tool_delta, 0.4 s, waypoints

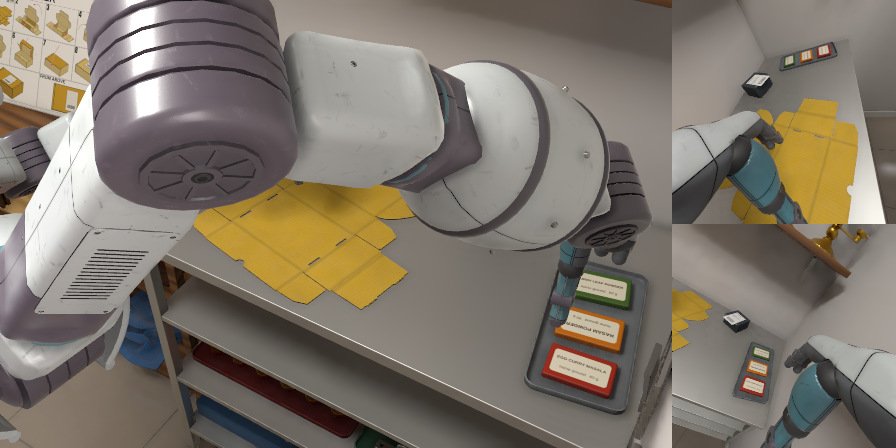R 299 694 674, 0 100 0, 63 0 78, 119, tips 21 -14 152, 30 130 154, 6 130 155. L -162 929 1212, -19 97 -13, -98 -19 -5, 119, tips 22 14 152, 30 -130 154, 6 -130 154. Base. Camera 1085, -1 66 75, 100 2 0

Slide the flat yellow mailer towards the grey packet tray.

R500500499t500500500i500500500m500500500 L496510570502501518500 B500500500
